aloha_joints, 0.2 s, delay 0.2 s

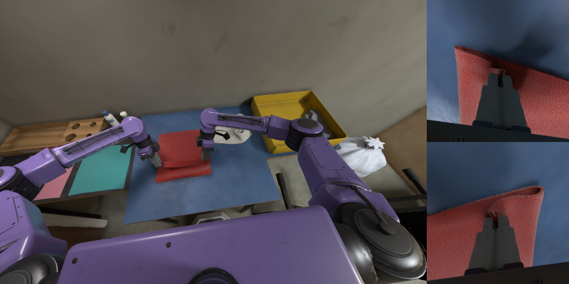R joints 72 22 87 84 -51 -96 -5, 430 -11 41, -38 18 -91, -93 -10 36, 5. L joints 77 53 81 97 -48 -97 -20, 428 214 41, -36 -17 -92, 93 -4 -36, 4. Torso joints 792. Base. Head -8 58. Camera 119 -9 673, 53 -7 -85, -14 -99 0
[1.346, 0.922, 1.421, 1.692, -0.843, -1.691, -0.351, 0.04, 1.261, 0.388, 1.526, 1.463, -0.894, -1.684, -0.093, 0.05, 0.792, 0.000, 0.000, 0.000, -0.141, 1.011]

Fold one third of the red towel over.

[1.320, 0.901, 1.428, 1.632, -0.827, -1.674, -0.411, 0.05, 1.242, 0.361, 1.531, 1.395, -0.889, -1.696, -0.135, 0.05, 0.791, 0.000, 0.000, 0.000, -0.141, 1.011]
